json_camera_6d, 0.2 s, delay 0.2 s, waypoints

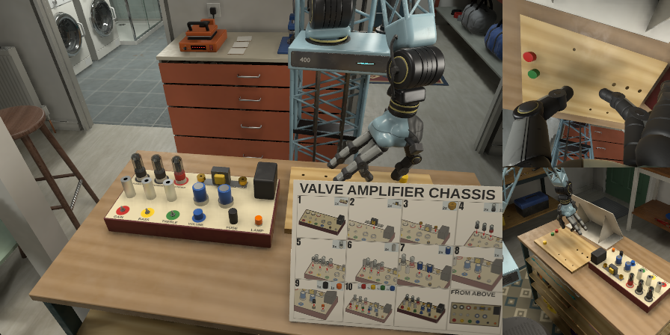R 334 15 881, 0 79 61, -100 4 -6, 46, tips 0 -36 176, 30 125 157, 0 34 178, -30 125 157. Base. Camera 708, -5 -79 -61
{"arm": {"position": [0.334, 0.015, 0.881], "rotation": [0.068, 0.606, -0.792, -0.998, 0.038, -0.056], "gripper": 0.046, "thumb": [0.000, -0.036, 0.176], "index": [0.030, 0.125, 0.157], "middle": [0.000, 0.034, 0.178], "ring": [-0.030, 0.125, 0.157]}, "base": [0.000, 0.000, 0.000]}

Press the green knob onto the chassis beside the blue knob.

{"arm": {"position": [0.437, 0.016, 0.895], "rotation": [0.008, 0.599, -0.801, -1.000, -0.006, -0.015], "gripper": 0.048, "thumb": [0.000, -0.037, 0.176], "index": [0.030, 0.125, 0.157], "middle": [0.000, 0.035, 0.178], "ring": [-0.030, 0.125, 0.157]}, "base": [0.000, 0.000, 0.000]}
